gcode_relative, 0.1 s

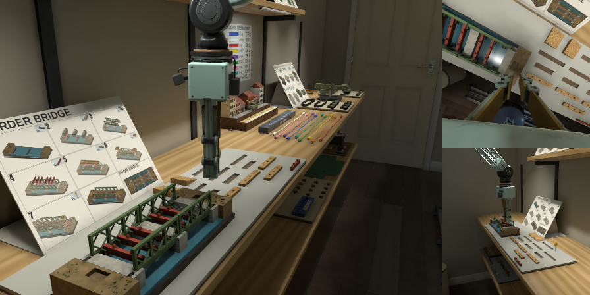R 860 311 143, 1 0 -100, 32 -95 0, 18. Camera 489 1019 430, 42 -86 -29, -90 -44 0

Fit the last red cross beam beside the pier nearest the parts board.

G91 G1 X-6.0 Y-26.1 Z-0.3 A0.0 B0.4 C4.5 S20.8
